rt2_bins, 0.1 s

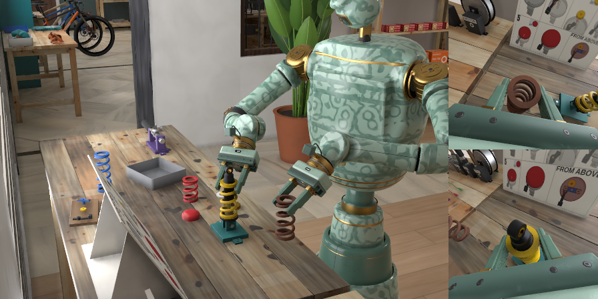R 592 -56 148, 73 31 -61, 39 -92 1, 50. L 599 156 167, 78 -18 -60, -23 -97 -1, 51. Base. Camera 1531 946 745, -64 -69 -33, -73 68 -1

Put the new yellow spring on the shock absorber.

0 128 128 127 128 128 128 87 128 128 128 128 128 128 161 128 128 128
